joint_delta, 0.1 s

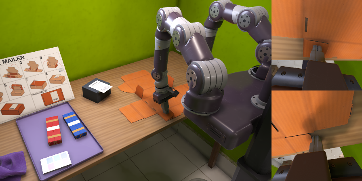R joints 1 55 25 98 -2 15 1, 349 -198 15, -21 0 -98, 1 -100 0, 0. L joints -14 60 13 105 43 15 -29, 350 73 22, -19 -14 -97, 1 -99 14, 0. Torso joints 771. Base. Camera -356 730 790, 69 -46 -56, -54 -84 2

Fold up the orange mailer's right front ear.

R493500499499525503481500 L499514500488501502500505 T499 B500500500
